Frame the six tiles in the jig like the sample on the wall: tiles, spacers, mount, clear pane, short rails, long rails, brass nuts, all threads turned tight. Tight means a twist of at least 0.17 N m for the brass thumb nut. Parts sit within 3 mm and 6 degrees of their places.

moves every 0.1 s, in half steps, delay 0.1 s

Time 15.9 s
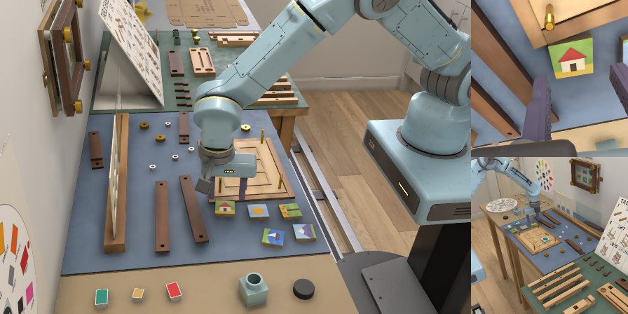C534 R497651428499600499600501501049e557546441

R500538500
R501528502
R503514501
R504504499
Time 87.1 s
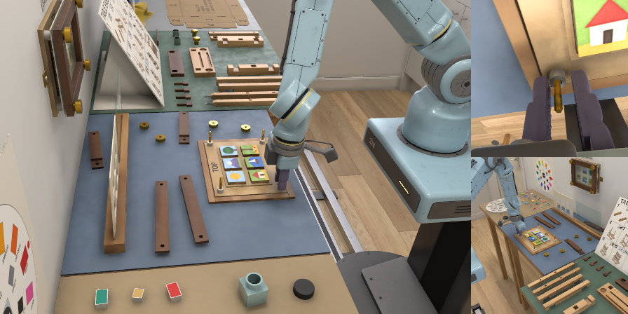C534 R532655445498600500485500599019e552534479

R500450500e504454505
R500450500e504454505
R500460500e500460500
R500468500e496466495
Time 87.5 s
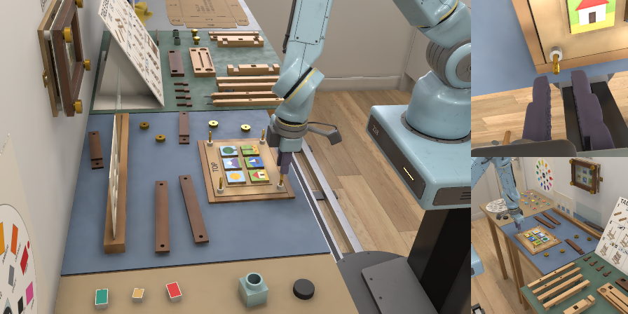C534 R532644445498600500484500599019e553523479

R500484500e493478492
Re494492496
hold
hold
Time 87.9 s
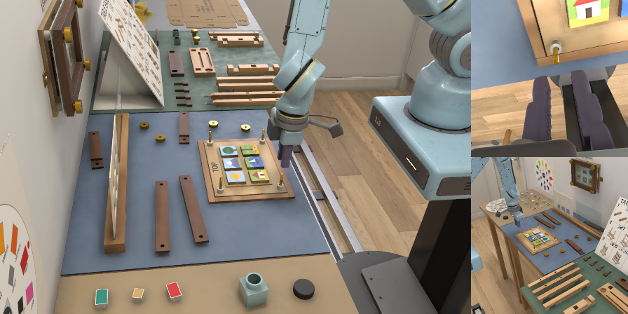C534 R532641445498600500484500599019e552518478

hold
R498466501501502502500
R494432502501504502500
R488416503500508500500
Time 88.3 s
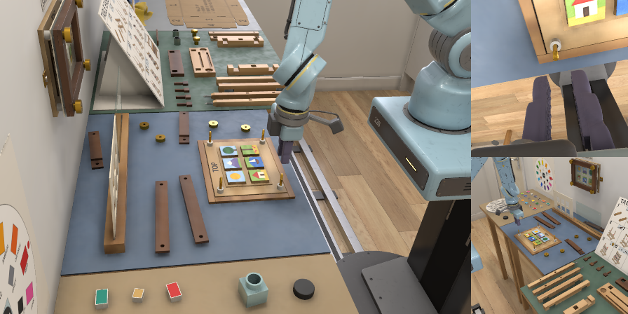C534 R532636445497600500486500599019e554517479

R474418504499514498497
R456424509497522499500e528476543
R441430515498532501500e519486536
R422448521496542501500
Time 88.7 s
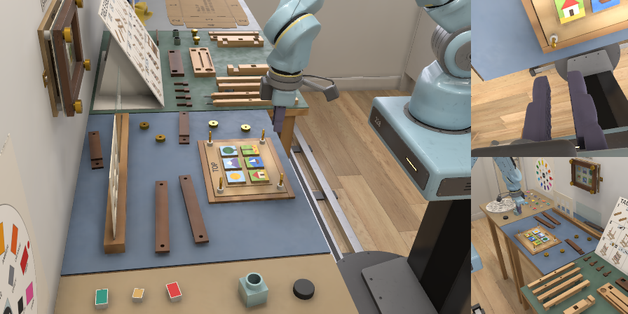C534 R525619447497600499499501600016e562509488

R405462521496552501500
R396480525496556501500
R391492525496558501500
R394500526497558503500
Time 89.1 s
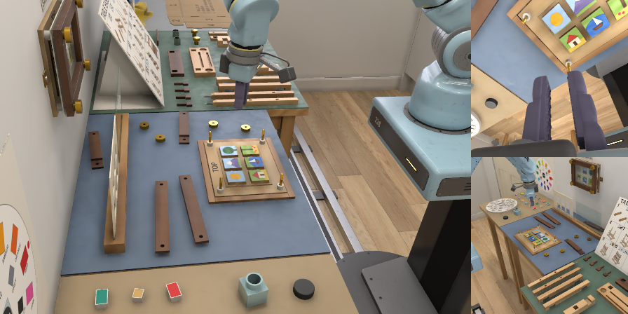C534 R504611452495600498538504593016e560511491

R395500528497558503500e456544498
R394500526497558503500
R391502529495560504500
R394500526495558504500
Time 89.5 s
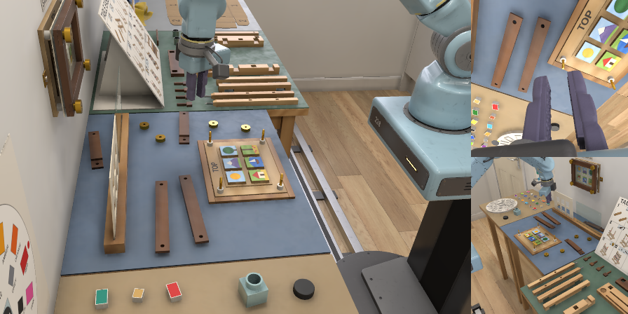C534 R481611458493600498574507567016e550520490

R394500526496558501500
R404502524496552501500
R411502521497546503500
R431506517499536503500
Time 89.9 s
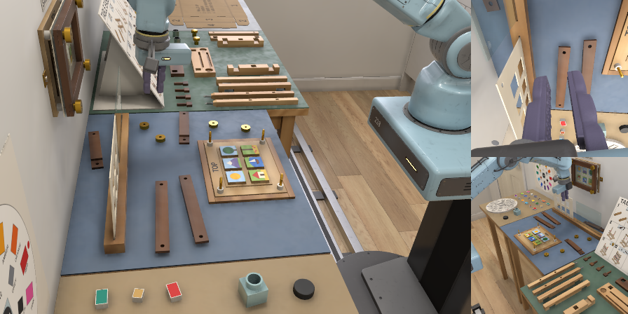C534 R459611464491600498595509531016e540535486

R457520511499522503500
R478520505499512503500
hold
R498502501
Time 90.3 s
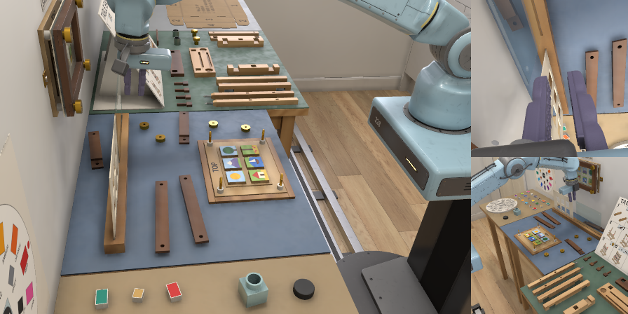C534 R450614466489599499598511515016e534547483

hold
hold
B500504500
B500514500
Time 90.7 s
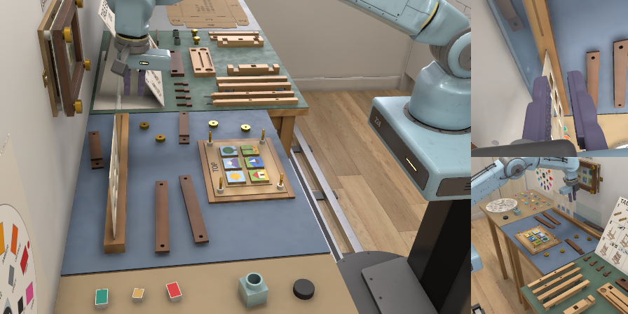C534 R450614466489599499598511516016e534547483

B500529500
B499542500
B499551500
B500555500
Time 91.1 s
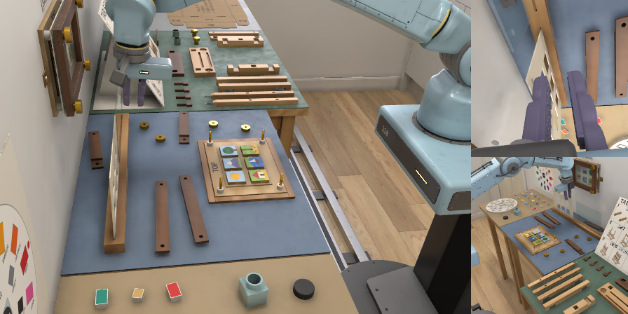C534 R453614453489599498598511516016e536547472

B499553500
B499547500
B500536500
B500521500
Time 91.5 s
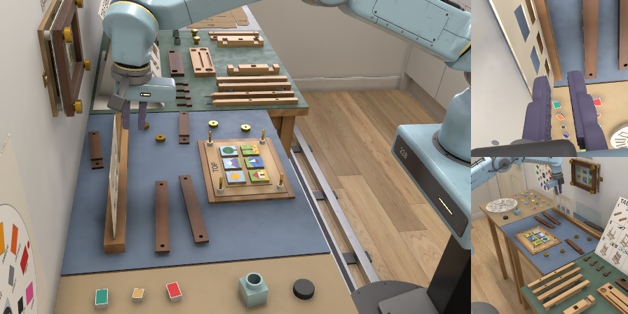C534 R456614430489599499598511516016e539547449

B500507500
hold
hold
hold
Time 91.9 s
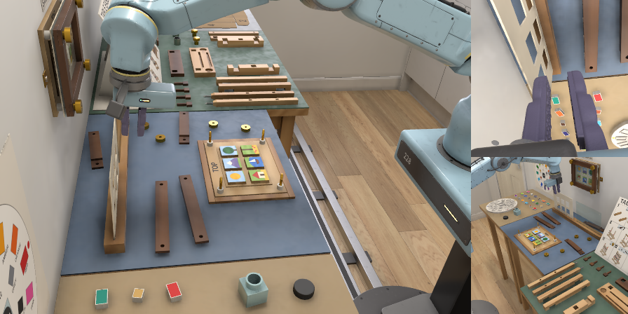C534 R457614427489599499598511516016e540547444

hold
hold
R479500496
R459500490
R461514490
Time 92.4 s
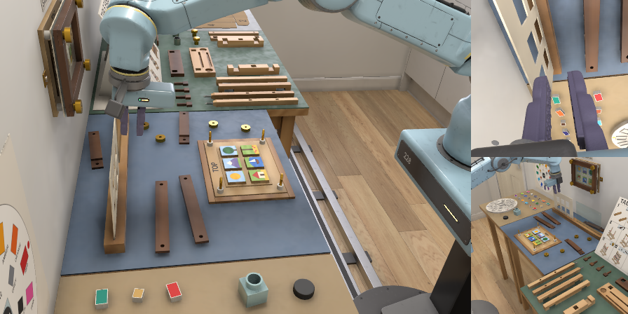C534 R455614427489599499598511515016e539550443

R473524492
R484530498
R490532497
R497526499
